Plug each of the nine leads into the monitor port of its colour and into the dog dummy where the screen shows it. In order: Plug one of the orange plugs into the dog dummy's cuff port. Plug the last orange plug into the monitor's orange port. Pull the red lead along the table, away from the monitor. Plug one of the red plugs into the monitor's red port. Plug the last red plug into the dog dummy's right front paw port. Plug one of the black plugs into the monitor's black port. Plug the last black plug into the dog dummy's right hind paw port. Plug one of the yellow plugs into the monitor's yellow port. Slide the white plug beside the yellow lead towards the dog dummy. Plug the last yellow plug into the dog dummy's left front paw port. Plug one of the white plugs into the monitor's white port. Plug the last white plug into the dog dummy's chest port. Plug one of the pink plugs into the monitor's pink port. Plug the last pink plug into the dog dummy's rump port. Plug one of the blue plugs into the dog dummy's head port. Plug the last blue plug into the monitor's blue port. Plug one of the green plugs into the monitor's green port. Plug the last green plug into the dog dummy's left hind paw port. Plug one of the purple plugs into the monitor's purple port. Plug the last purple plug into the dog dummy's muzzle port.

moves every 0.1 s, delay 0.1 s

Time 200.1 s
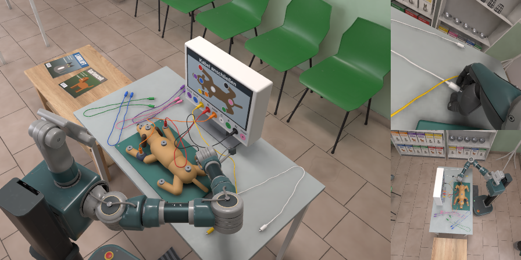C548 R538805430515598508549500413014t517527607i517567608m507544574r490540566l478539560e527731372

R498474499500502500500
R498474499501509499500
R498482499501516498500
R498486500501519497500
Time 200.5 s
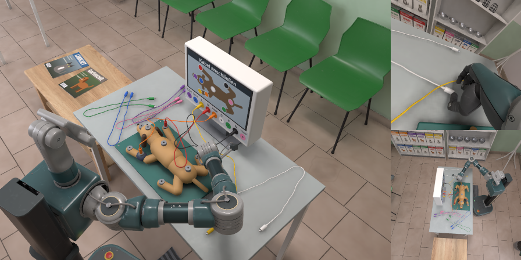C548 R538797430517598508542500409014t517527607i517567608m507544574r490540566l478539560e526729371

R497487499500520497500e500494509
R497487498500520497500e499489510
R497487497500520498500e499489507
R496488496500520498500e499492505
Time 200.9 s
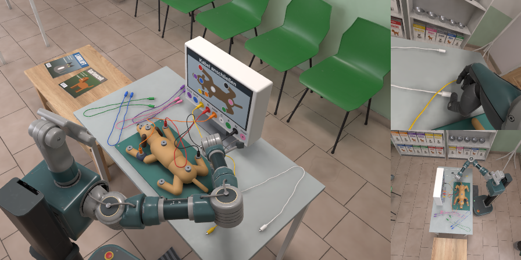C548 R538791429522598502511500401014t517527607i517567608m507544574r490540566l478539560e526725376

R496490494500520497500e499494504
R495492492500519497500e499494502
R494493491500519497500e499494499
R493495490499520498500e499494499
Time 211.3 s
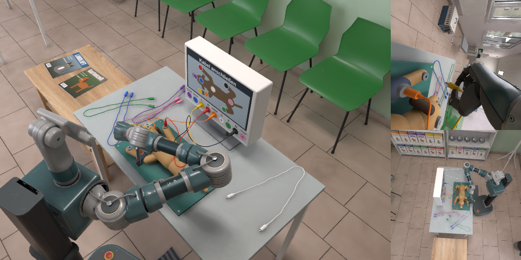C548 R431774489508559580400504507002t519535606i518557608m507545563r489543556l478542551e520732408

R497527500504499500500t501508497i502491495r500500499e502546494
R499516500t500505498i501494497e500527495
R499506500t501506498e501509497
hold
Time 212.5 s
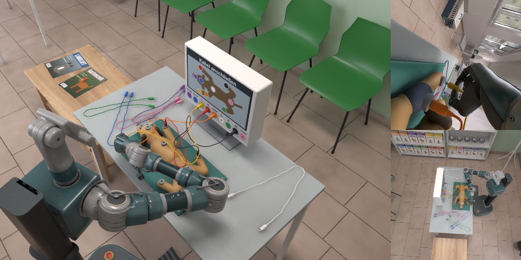C548 R431784490511543590401510507003t519534607i518557608m507545563r490543556l478542551e519758404

R499506499e499511494
R499506498e499510494
Rt501508496i501492496
Rt502510495i502491495
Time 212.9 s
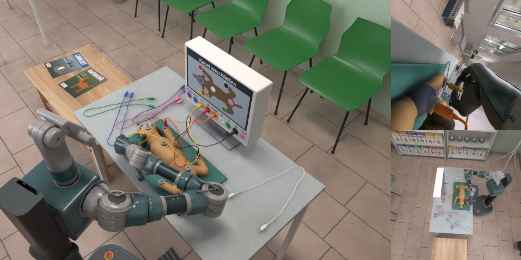C548 R430786489510542590401510507003t518534606i518557608m507545563r490543556l478542551e518763402

R500503500t502511495i502490494
Rt502512494i502488493
Rt503516492i504485491r500500501
R500504499t504524485i505478484m500500501l500500501
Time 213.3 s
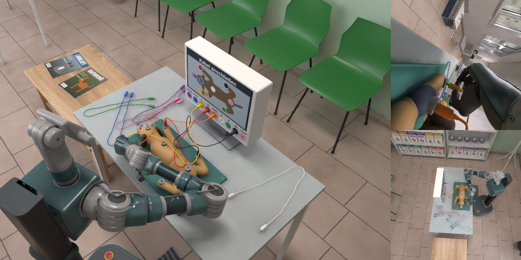C548 R430786489510542590401510507002t518534606i518557607m507545563r490543556l478542551e518763402

R501506499t504526483i506477482e499509493
R501509499i506476481e498513492
R502511499m500500499r500500499l501500500e498512492
Rt505524484i506475481
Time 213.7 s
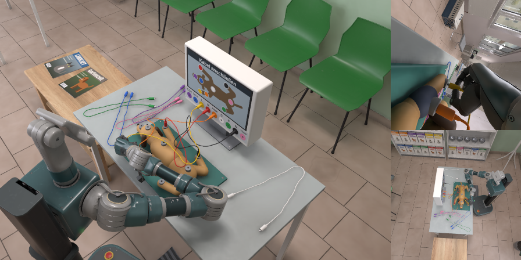C548 R430787489510541591401510506000t517536605i518558608m507545564r490543557l478542551e518766401

R502509500499501500500
Rt505524483
hold
hold
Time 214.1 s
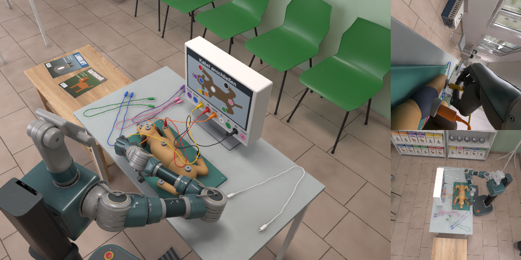C548 R431787489510541591401509507000t516536605i518558608m507545562r490543556l478542551e517767400

R504510499
R506512499e500506491
R506512500e500506491
R505512500
hold
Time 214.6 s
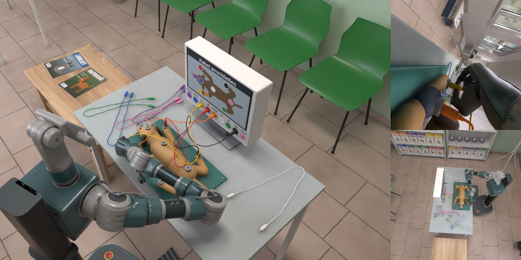C548 R431788489510541591401509506000t517537604i518559608m507545562r490543556l478542551e517769398

hold
R502505500t504522485i506475482
R500501500t504519488i505477485e499504500
R499499500t503517490i504479487e498506500
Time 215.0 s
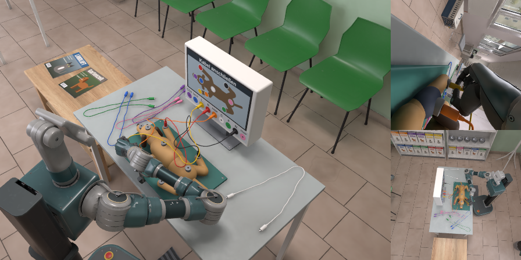C548 R431788489510542590401509507000t517537605i518559608m507545562r490543556l478542551e517769399

R499499500t502513493i503484491e497507499
Rt500505498i501494498e498506498
R500501500t499500500i499500500
Rt499499499i499501499e499504497
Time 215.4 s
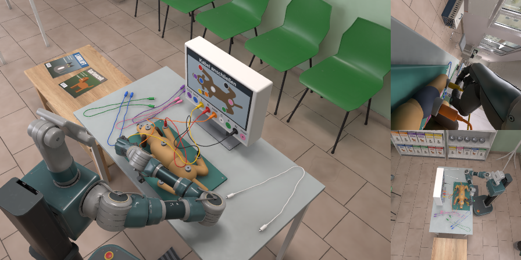C548 R431788489510542590401509507002t518536606i518560609m507545562r490543556l478542551e516772398

Rt500499499i500501499
Rt500498499i500501499
Rt500495502i500503500m500499502r500499501l500499501
Rt500494502i500504499m500499506r500499502l500499504
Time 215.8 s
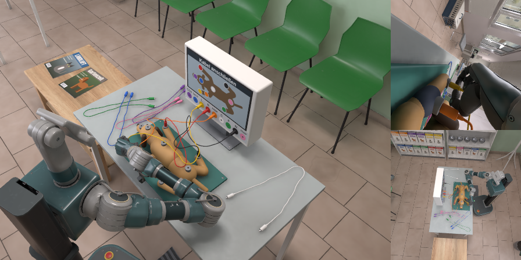C548 R432788489511542590401510507006t517533605i518562608m507545563r490543556l478541551e515773398

R498500499t500494502r500498506l500499503
Ri500501500m500500506r500499504l501499506
Ri500499500m499500506r500497504
Rt500501500r500498503l501499504
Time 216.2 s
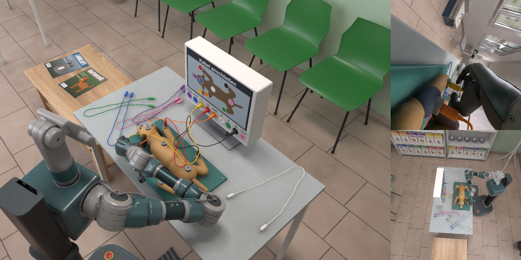C548 R431788489511542590401510507012t517527607i518565608m507544571r490540562l479540557e515773398

Rt500502499m500500503r500499503l500500502
Rm500500502l500500501
R499498498
R498490491t500501500r500501501
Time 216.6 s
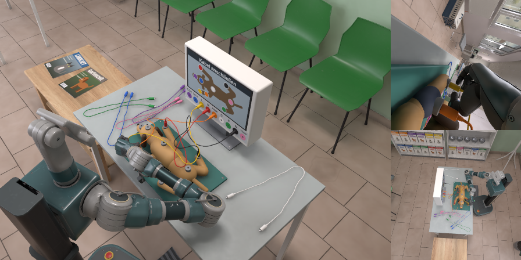C548 R431788489511542590401510507010t517529606i518564607m506544574r490539564l478539559e515773398

R497480483r500501501
R496465480r500501501e508481501
R497454484t500498500i499502500e510471508
R498451491r500500501e508468513
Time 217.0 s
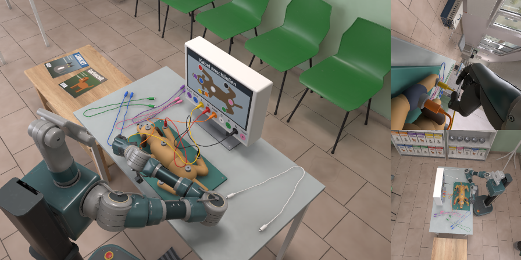C548 R431778482510542590401510507009t517530606i518564607m506544574r490540565l478539559e517770397

R499456497e505471513
R498465500e504475511
R499475501
R499486500
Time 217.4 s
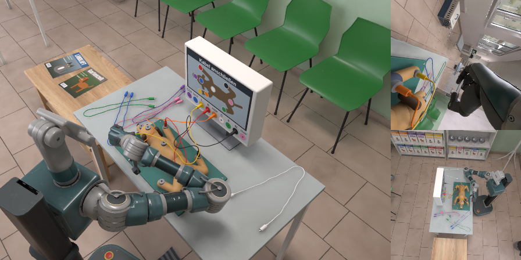C548 R430761481510542590401510507012t517528606i517566608m506544574r490540566l478539559e520757403

hold
hold
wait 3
R498501500
hold
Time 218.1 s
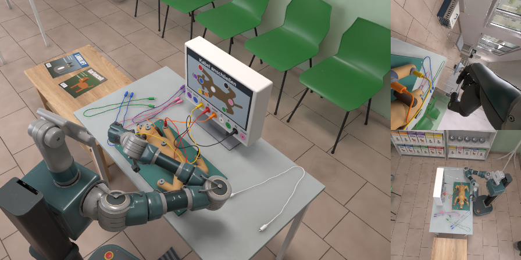C548 R430759481510542590401510507012t517528606i517566608m506544574r490540566l478539559e520755404

hold
R499500500
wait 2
B498493500
B494480500
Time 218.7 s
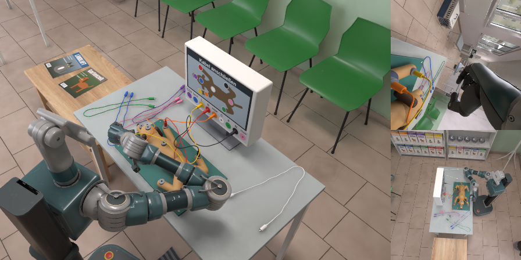C548 R431759481510542590401510507012t517528606i517566608m506544574r490540566l478539559e520755404

B490467500
B487460500
B488461500
B491470500
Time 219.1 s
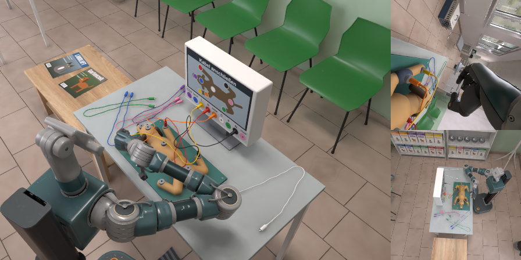C548 R442759469510542590401509507012t517528606i517566608m506544574r490540566l478539559e531755392

B495485500
hold
hold
hold
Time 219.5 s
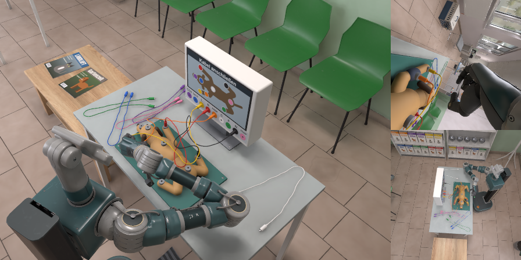C548 R443759467510542590401510507012t517528606i517566608m506544574r490540566l478539559e533755390

hold
hold
hold
hold
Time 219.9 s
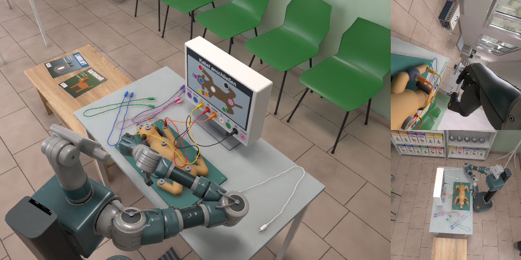C548 R444759466510542590401510507012t517528606i517566608m506544574r490540566l478539559e533755389

hold
R511502494496502500500
R524504487491505501500
R538505480487508502500e516481455
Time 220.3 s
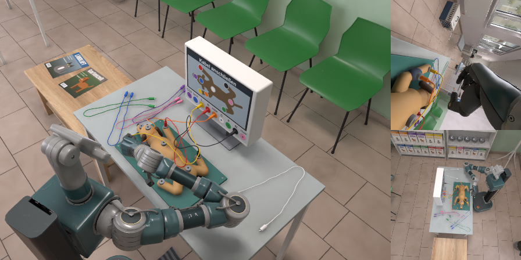C548 R449760464513547587401510510012t517528606i517566608m506544574r490540566l478539559e535753384

R545507477484509503500e513478448
R549508476483510504500e509480443
R549508476482510504500e506482443
R550508477482510505500
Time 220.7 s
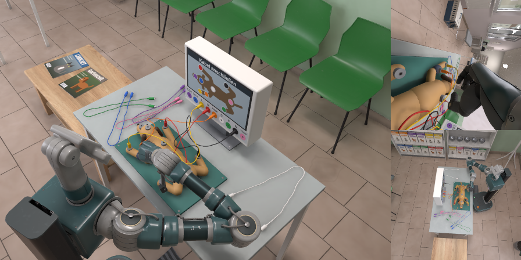C548 R469764454521567572403508521012t517528606i517566608m506544574r490540566l478539559e540745361

R550509477482510505500
R550510477483510506500
R549509477483510506500
R550509476483510507500
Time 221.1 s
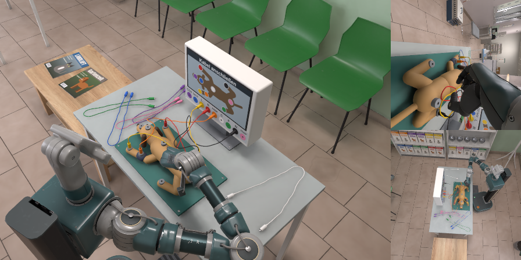C548 R488768445523582553405506531012t517528606i517566608m506544574r490540566l478539559e539742347

R550509477483510507500
R551509477484510508500
R551510477484510508500
R551510476485510509500
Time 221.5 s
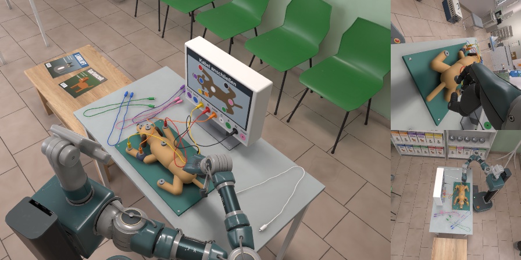C548 R513773433518595526411504545012t517528606i517566608m506544574r490540566l478539559e536739333

R551510477485509509500
R551510477485509509500
R551511477485510509500
R551512477485510510500
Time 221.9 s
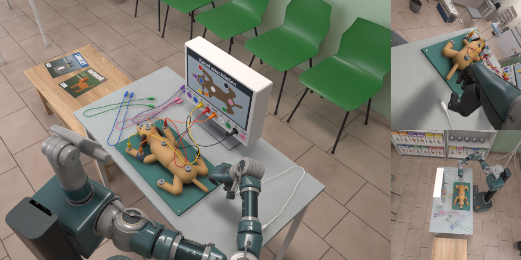C548 R531777424507600507416502554012t517528606i517566608m506544574r490540566l478539559e535739332

R552512477486510511500
R552512477486510511500
R552512477486509511500
R550512477487509511500e508506531
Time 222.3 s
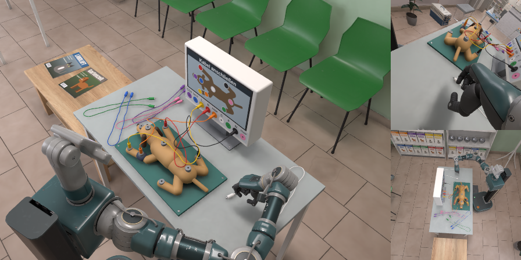C548 R553782413490599487424501565012t517528606i517566608m506544574r490540566l478539559e536741336

R548512478488509511500
R541513481490508510500
R533516486491507509500
R522519490492505506500
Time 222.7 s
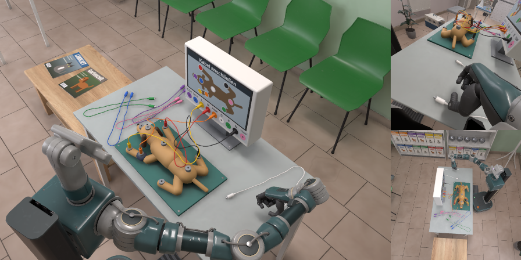C548 R571788404471592475433499574012t517528606i517566608m506544574r490540566l478539559e539744350

R510521495494504504500
R501517498496502502500
R498509500
hold
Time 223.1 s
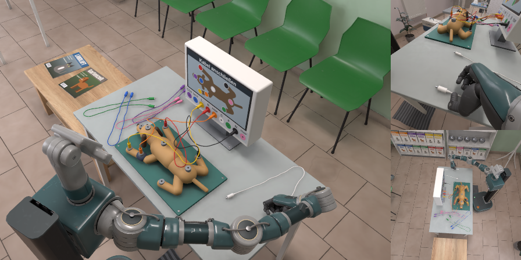C548 R576795402464588471437500578012t517528606i517566608m506544574r490540566l478539559e540747363

R498499500500500500500
hold
hold
hold
